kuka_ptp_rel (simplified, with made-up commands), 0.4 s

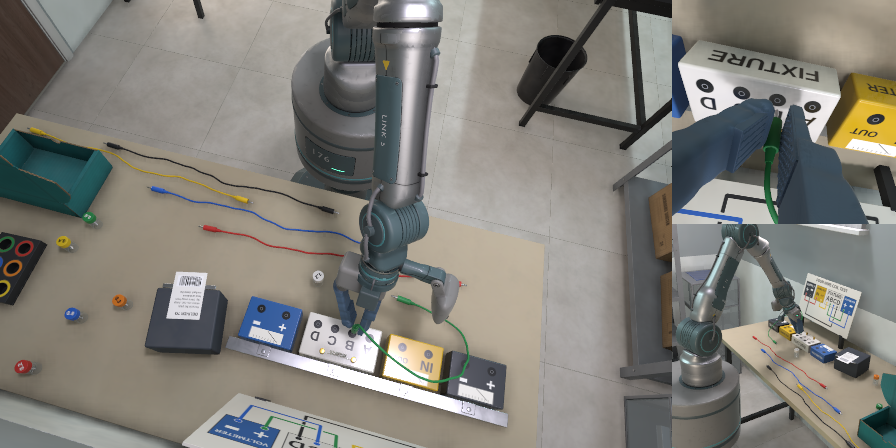R joints -30 27 115 -30 16 51, 551 258 87, 41 7 -91, -12 99 3, 10. Torso joints 114. Base. Camera 712 258 830, -39 -16 -91, -45 89 4

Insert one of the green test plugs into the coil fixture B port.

PTP_REL {A1 0.19, A2 0.73, A3 0.34, A4 -1.74, A5 -0.97, A6 1.65}
GRIP(6.5)
